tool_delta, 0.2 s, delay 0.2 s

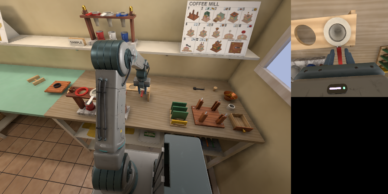R -23 561 596, 1 100 0, 99 -1 -14, 32. Base. Head -83 46. Camera 1533, 0 72 70, 100 0 0

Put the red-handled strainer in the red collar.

R500500494500500500477 B500500500
